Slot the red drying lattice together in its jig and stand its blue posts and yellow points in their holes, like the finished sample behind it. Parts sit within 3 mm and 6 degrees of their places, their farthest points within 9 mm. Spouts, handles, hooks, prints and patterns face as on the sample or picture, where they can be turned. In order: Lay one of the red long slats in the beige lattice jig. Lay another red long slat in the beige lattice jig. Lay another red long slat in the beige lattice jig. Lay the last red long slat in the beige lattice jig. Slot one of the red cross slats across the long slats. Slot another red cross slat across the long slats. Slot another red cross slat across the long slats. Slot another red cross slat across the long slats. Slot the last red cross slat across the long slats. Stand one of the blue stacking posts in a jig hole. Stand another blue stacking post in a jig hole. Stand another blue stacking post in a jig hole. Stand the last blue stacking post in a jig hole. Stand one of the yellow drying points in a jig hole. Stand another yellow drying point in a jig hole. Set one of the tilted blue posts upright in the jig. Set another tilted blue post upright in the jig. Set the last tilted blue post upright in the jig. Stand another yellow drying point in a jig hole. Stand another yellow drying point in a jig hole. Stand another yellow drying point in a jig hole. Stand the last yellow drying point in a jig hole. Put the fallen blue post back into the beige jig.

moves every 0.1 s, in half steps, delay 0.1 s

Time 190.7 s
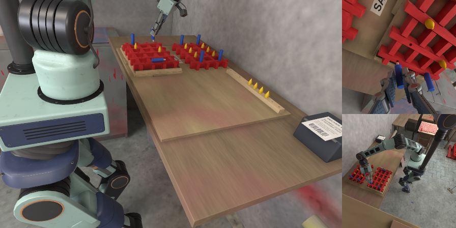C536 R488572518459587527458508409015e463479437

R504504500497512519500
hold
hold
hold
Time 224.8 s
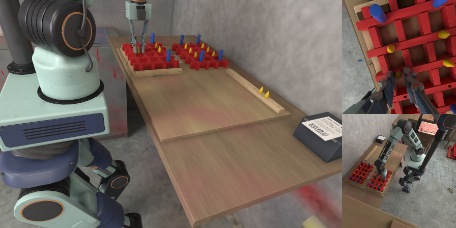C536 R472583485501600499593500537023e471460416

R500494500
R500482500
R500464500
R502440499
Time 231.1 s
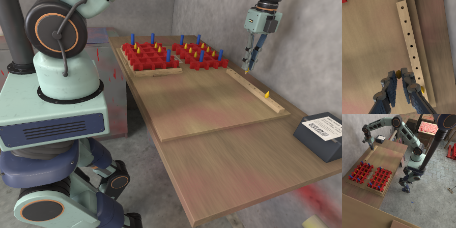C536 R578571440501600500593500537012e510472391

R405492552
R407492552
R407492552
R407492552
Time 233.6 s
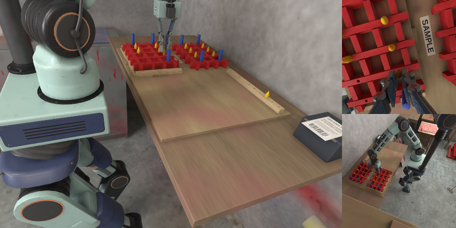C536 R500577482500600500593500537012e481461410

R500508500
R500512500
R499514498
R499516498
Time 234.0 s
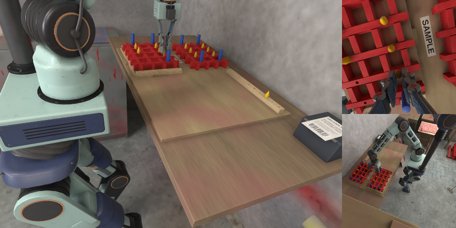C536 R500578482500600500593500537012e481461411

R499522498
R499526498
R498526501
hold
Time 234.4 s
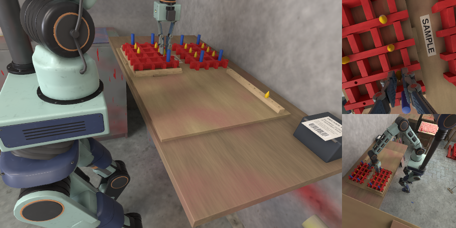C536 R501580482501600500593499537013e481461411

R497516503
hold
R497510503
R499508503
R499504503
R500500500
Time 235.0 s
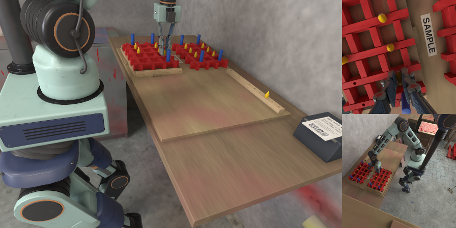C536 R501581482500600500593500537013e482462412

R500494500500500500500
R500490500
R501488502497500499500
R499490503489500496500
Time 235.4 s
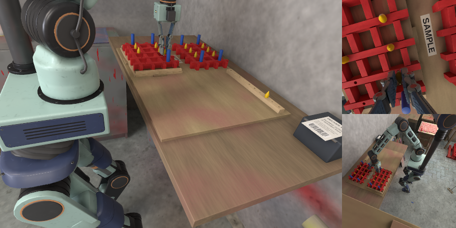C536 R501580482500600500593500537013e481461411

R497496503482500493500
R496500506478500490500
R498500505476500491500
R498500505476500491500
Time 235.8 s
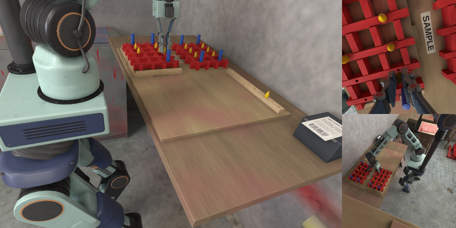C536 R500578482505599489593500537013e480464417

R498502505478500490500
R497502503486500493500
R498502501
hold
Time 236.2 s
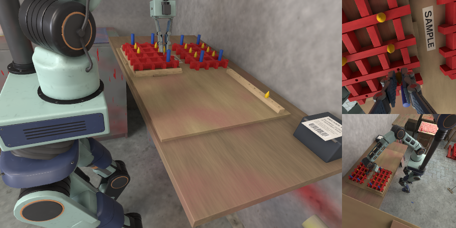C536 R500579483511596474593500537013e478471425

hold
R499502498
R499504498
R501506497
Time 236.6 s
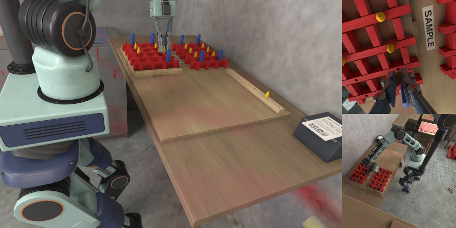C536 R500579483511596474593500537013e478471425

R502508499
R500508500
R500508500
R500508500
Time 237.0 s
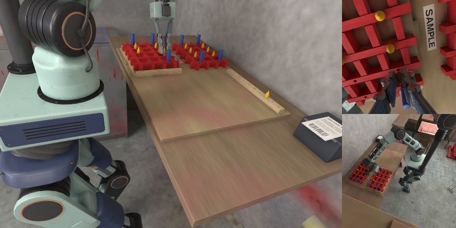C536 R500580483511596474593500537013e478471425

R500508500
R500508500
R500508500
hold
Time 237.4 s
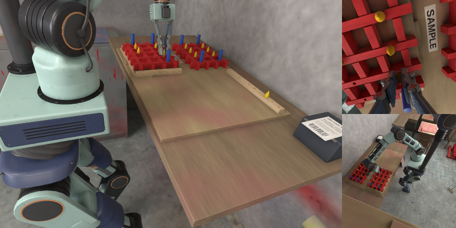C536 R500582483511596474593500537013e478472426

hold
hold
R500502500
R500504500500500500511
hold
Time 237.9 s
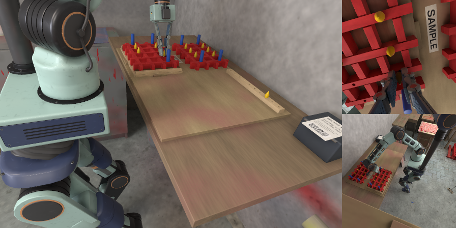C536 R500583483511596474593500537013e478472426

hold
hold
R500500500
R500488500
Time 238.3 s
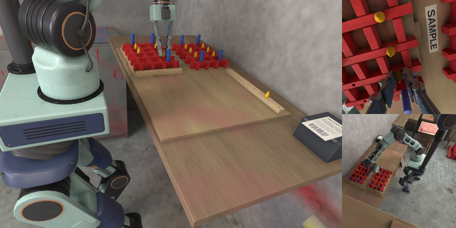C536 R500583483511596474593500537022e478472426

R500470500
R500450500
R505440496
R526440484501500502500
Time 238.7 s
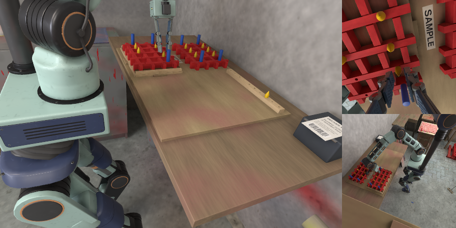C536 R500577483511596474593500537024e477470424

R550448469503500503500
R570470456506502504500
R581494449505500502500
R586508447505500502500
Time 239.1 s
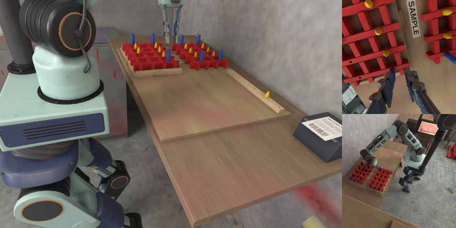C536 R509566477509597477593500536024e479464416

R584512448505500502500
R587512444505500502500
R584512448506500504500
R586512447508500503500
